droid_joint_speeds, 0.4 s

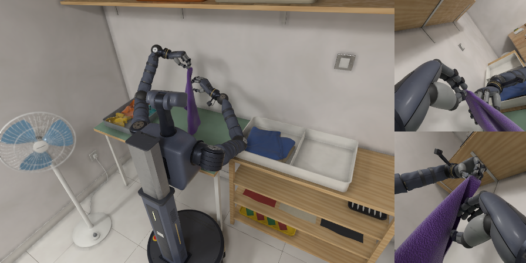R joints 62 2 -43 77 125 -33 -64, 559 195 1136, 8 96 -28, 3 28 96, 31, tips 15 24 124, 21 70 126, 4 70 126, -12 70 122, -27 73 109. L joints 95 43 -35 70 119 -86 -29, 545 211 1271, 17 -56 -81, -24 77 -59, 0, tips 15 -42 122, 23 -56 125, 6 -50 123, -10 -43 56, -22 -42 51. Torso joints 582. Base. Camera -640 -687 1880, 64 48 -60, 54 -84 -9

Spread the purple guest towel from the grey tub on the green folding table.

[0.00, 0.00, 0.00, 0.00, 0.00, 0.00, 0.00, 0.67, 0.000, 0.000, 0.000, 0.000, 0.000, 0.000, 0.000, 0.000, 0.000, 0.000, 0.000, 0.000, 0.000, 0.000, 0.000, 0.00, 0.00, 0.00, 0.00, 0.00, 0.00, 0.00, 1.00, 0.000, 0.000, 0.000, 0.000, 0.000, 0.000, 0.000, 0.000, 0.000, 0.000, 0.000, 0.000, 0.000, 0.000, 0.000, 0.000, 0.000, 0.000, 0.000]
